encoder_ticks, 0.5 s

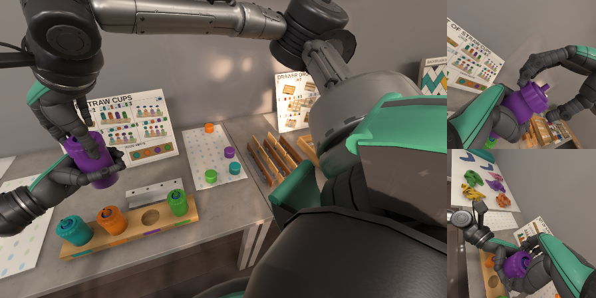R joints 110 46 -87 124 77 -77 66, 411 -44 397, 0 4 -100, 96 28 1, 60, tips 14 9 125, 21 83 126, 4 86 126, -13 81 122, -28 80 110. L joints 39 36 -51 106 118 -34 24, 402 -82 335, -48 -87 -6, -88 48 1, 12, tips 15 -27 122, 21 -59 124, 5 -49 122, -12 -55 120, -28 -70 108. Torso joints 388. Base. Head -44 42. Camera 67 -58 612, 52 -52 -68, -70 -72 1
3297,2569,1053,3454,2925,1171,2794,60,14,9,125,21,83,126,4,86,126,-13,81,122,-28,80,110,2487,2463,1471,3251,3395,1662,2324,12,15,-27,122,21,-59,124,5,-49,122,-12,-55,120,-28,-70,108,388,0,0,2048,1544,2531

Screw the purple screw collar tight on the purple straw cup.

3156,2619,1156,3305,3290,1294,1899,66,14,6,124,21,88,125,4,87,125,-12,88,122,-28,89,110,2541,2366,1494,3075,3507,1381,2205,0,18,-53,114,21,-47,120,4,-45,120,-12,-52,119,-27,-68,108,390,0,0,2048,1545,2531
